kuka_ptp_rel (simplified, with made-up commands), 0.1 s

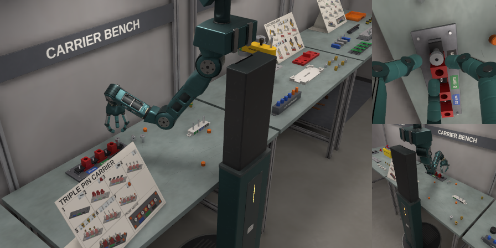R joints -27 28 90 -36 -97 -126, 528 157 126, 1 0 -100, -79 62 0, 37, tips 0 -28 153, 23 13 153, -23 13 153. Torso joints 791. Base. Camera -856 1192 1174, 57 -64 -52, -75 -66 -1

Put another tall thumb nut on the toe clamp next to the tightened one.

PTP_REL {A1 2.05, A2 0.66, A3 -3.02, A4 -1.78, A5 -3.61, A6 8.15}
GRIP(44.8)
